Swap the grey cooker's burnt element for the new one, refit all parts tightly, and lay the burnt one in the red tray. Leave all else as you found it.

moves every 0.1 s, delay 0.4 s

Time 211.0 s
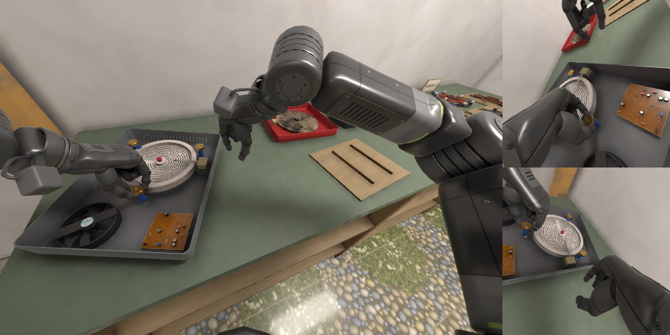C545 R496564328500600500430500572019t515523624i515570626m506544574r490540567l479539559e589537301 L442579308500600500446500416008t515470624i516437626m507456570r490460562l479460556e374548234 E488528

L501498499500541500500m500500497r500499498l500499498
L501499499500540500500
L501499499500540500500m500499498r500499499l500499498
L501498498500540500500e520500530
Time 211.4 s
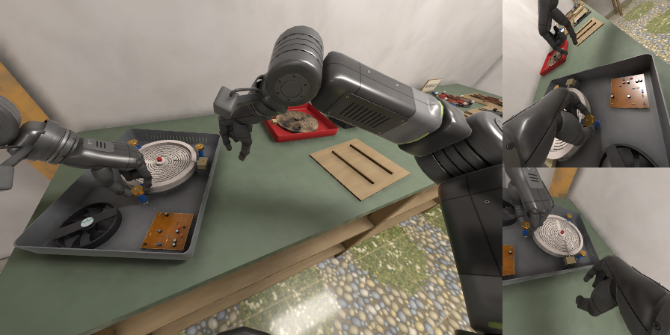C545 R496564328500600500430500572019t515523624i515570626m506544574r490540567l479539559e589537301 L442579308500600500413500451008t515470624i516437626m507456566r490459558l478459553e376550237 E488528

L501498498500541500500
L501498499501541501500r499499499
L501499499500541501500
L501498498500541501500e525489526
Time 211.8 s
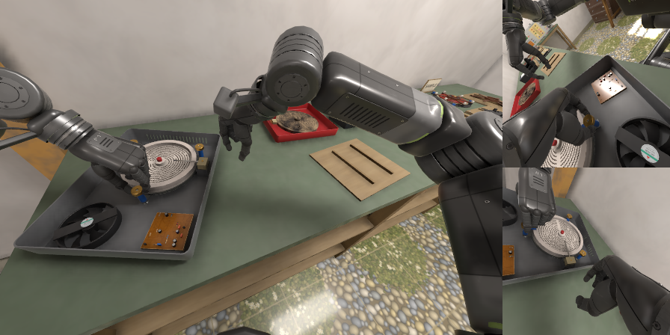C545 R496564328500600500430500572019t515523624i515570626m506544574r490540567l479539559e589537301 L442580308500600500400500505009t515470624i516437626m507455563r490458557l478458551e381553247 E488528

L501498498500540500500e523476522
L500498498500532500500e517474514
L500498498500517500500
Lt496482494r500499500
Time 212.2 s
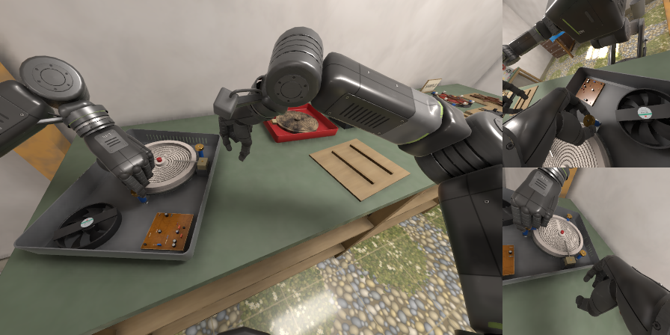C545 R496564328500600500430500572019t515523624i515570626m506544574r490540567l479539559e589537301 L442580308500600500418500558009t517471624i516437626m507455563r490458556l478458551e390553259 E488528

hold
hold
hold
hold
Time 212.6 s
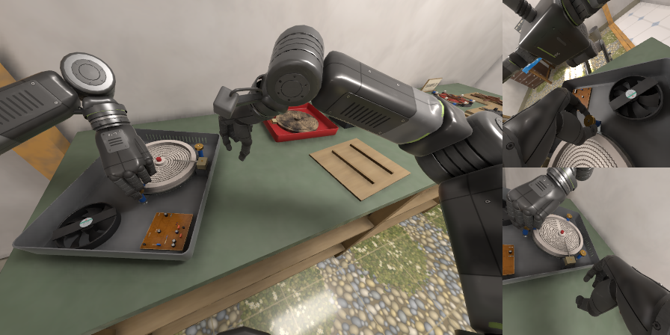C545 R496564328500600500430500572019t515523624i515570626m506544574r490540567l479539559e589537300 L442579308501600500444501583010t519471625i515437626m507455563r489457556l478458551e396544265 E488528

Lt498491498i501509498
Lt501500500i500499500
Lt500501500
Lt500501500i500499500
Lt499501500i500498500
Lt499502500i500497500
Lt498507499i500492499m500501504r500502503l500501503
